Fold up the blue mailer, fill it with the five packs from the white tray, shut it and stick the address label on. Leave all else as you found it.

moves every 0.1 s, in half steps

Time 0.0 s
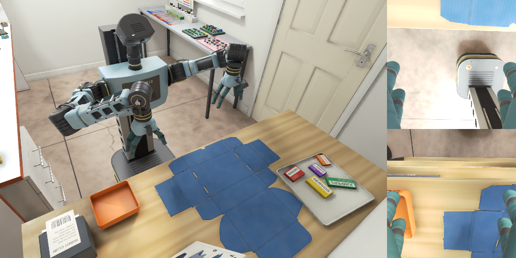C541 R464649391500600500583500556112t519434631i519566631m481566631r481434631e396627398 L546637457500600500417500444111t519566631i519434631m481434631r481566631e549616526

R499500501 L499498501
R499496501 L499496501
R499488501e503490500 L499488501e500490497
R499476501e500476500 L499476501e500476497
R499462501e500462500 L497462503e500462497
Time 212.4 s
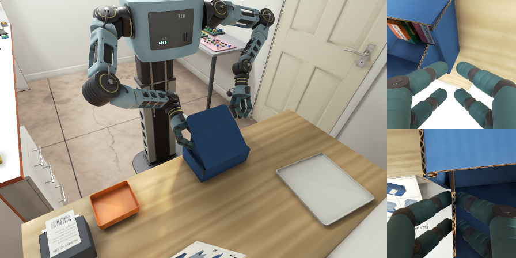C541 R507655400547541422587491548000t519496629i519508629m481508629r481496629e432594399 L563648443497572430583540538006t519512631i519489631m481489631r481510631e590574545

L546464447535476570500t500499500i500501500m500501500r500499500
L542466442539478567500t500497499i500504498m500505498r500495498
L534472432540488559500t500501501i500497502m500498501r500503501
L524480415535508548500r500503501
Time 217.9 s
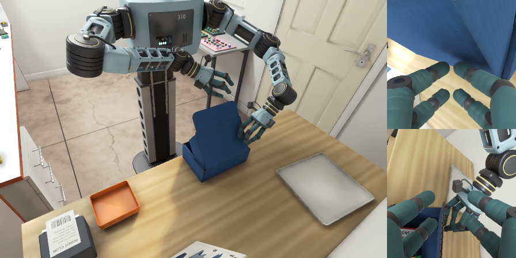C541 R537610433587549495538428442036t519474631i519526631m481526631r481474631e430564392 L558646403444577469565564541003t519510631i519490631m481490631r481510631e587588495

hold
hold
hold
R502518501495502497500
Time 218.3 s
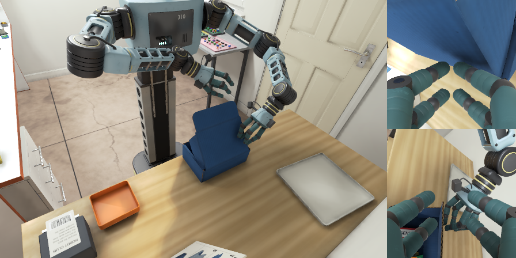C541 R537610433587549494537428441036t519474631i519526631m481526631r481474631e431564392 L558646403444577469565564541003t519510631i519490631m481490631r481510631e587588496

R506534502490502493500t500501500 L501502498
R509544497488502492500t500506498i500493498m500492498r500508498 L511518483
R510546490t500503500i500497500m500497500r500503500 L524536468
R512546482495500497500t500507499i500490498m500490498r500510498 L530550460500502500500
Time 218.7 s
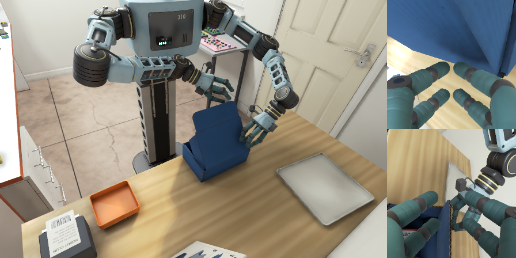C541 R539617432588546491534424445028t519478631i519522630m481522630r481478630e432571392 L561649400443576469565564541003t519510631i519490631m481490631r481510631e585589492

R513542477t500499501i500501501m500501501r500499501e502524504 L534558458
R510528482e503510502 L532562464
L528564473
R499504497 L517562485
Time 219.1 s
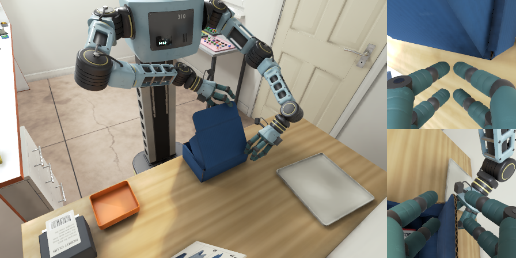C541 R541622429589545490533423445029t519477631i519523631m481522631r481478631e433574393 L567660394442576470565565540003t519510631i519490631m481490631r481510631e576592481

L507556497
L496550507
Rt500505500i500495500m500495500r500505500 L491544513
L491528513
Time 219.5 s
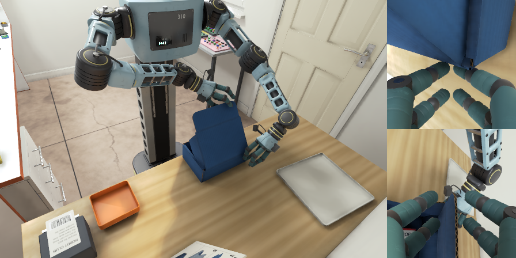C541 R541622429589545490533423445026t519479631i519521631m481521631r481479631e433574393 L567668394443576470565565540003t519510631i519490631m481490631r481510631e569595475

Rt500505500m500495500r500505500
Rt500505500i500495500m500495500r500505500
Rt500505500i500495500m500495500r500505500
Rt500505500m500495500r500505500 L496498502
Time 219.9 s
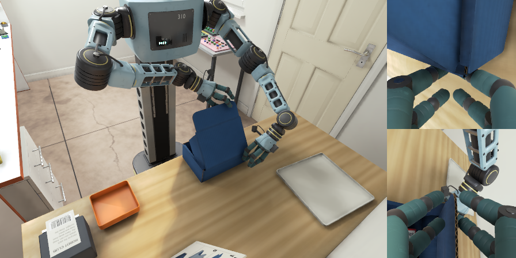C541 R541622429589545490533423445014t519485631i519516631m481515631r481485631e433574393 L566670395443577470565564540003t519510631i519490631m481490631r481510631e569596476

Rt500505500i500495500m500495500r500505500
Rt500505500i500495500m500495500r500505500
Rt500505500m500495500r500505500
Rt500505500i500495500m500495500r500505500
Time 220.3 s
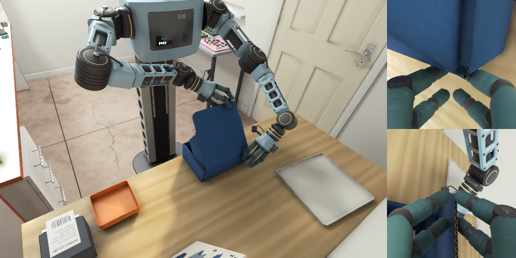C541 R541622429589545490533423445004t519491631i519511631m481510631r481490631e433574393 L566670395443577470565564540003t519510631i519490631m481490631r481510631e568596476

Rt500505500i500495500m500495500r500505500
Rt500504500m500500499r500505500
R497502505497500498500i500495500m500501500r500501500
R491514513479500488500t500506497i500491496m500489495r500510495
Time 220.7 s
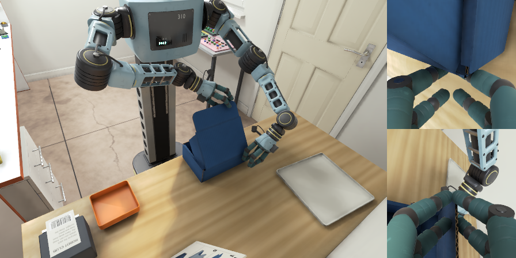C541 R541622429589544490533422447000t519494632i519508632m481511632r481493632e433574393 L566670395443577470565564540003t519510631i519490631m481490631r481510631e568596476

R483528525459500475500t500515491i500478487m500475487r500522486
R481538528444500465500t500523485i500468476m500463476r500533476e502590526
R483542525438500460500t500524484i500465473m500462472r500535473e506590531
R488546518436500459500t500523484i500466473e512584535
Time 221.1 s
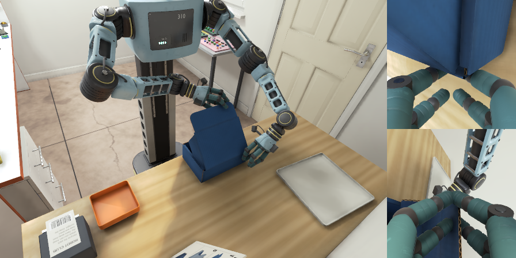C541 R539627433595522480517405474000t519497630i519506630m481508631r481496630e433587396 L566669395443577470565564540003t519510631i519490631m481490631r481510631e568596476

R492554512436500459500e517578538
R497560505439500461500m500462471r500533474e525570541
R502566497443500463500e531562543
R509570487448500470500r500531476e537554542
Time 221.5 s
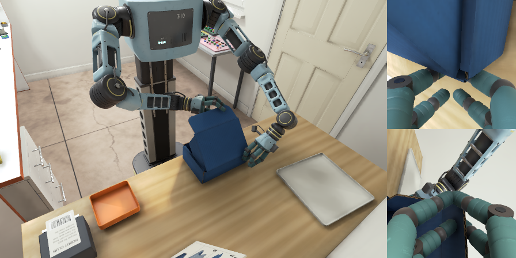C541 R538636434597493477494401508000t519497630i519506630m481512632r481500627e436599402 L566669395444577469565564540003t518510631i519491631m481490631r481510631e568596475

R516568477455500474500r500529477e538546540
R519562469462500477500m500458470r500527478
R520554467471500483500i500467475
R514538476482500490500r500529477 L497500505
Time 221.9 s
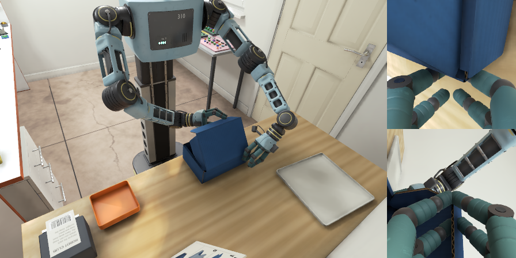C541 R541645429595474481481407530000t519496630i519505630m481512632r481499629e442606409 L566669395443577469565564540003t518510631i519490631m481490631r481510631e568596475

Ri500467474r500530476 Li500499500
Li500499500
R501504496502502501500r500531475 Li500499500
hold
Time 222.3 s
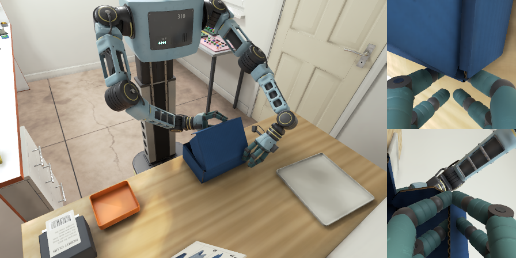C541 R541647429594473481480408533000t519496630i519505630m481512632r481498629e444607411 L566669395443577469565564540003t518510631i519490631m481490631r481510631e568596475

hold
hold
R501504496505500503500t500521487i500469477m500461474r500528478 L496492502
R498506496510500507500t500510494i500483489m500475487r500515490 L496482499
R498506496520500513500t500496500i500500499m500493497r500497499 L496472499
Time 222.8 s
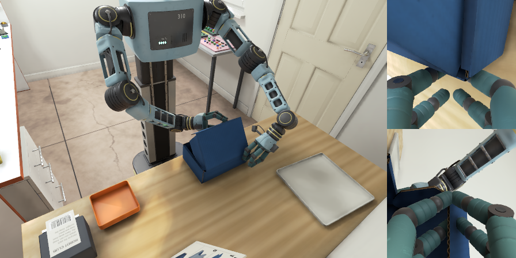C541 R541647429595474481481407531000t519496630i519506630m481512632r481497630e443607410 L566669395443577470565564540004t518510631i519490631m481490631r481510631e569596476

R498506499533500520500t500491501i500508501m500502499r500489501 L497466501
R496502502547500527500t500489501i500510501m500505499r500486501 L498464503
R494498505555500533500t500492501i500508501r500487501 L495460504
R493492507560500536500t500492501i500508501m500505499r500490501 L487456505
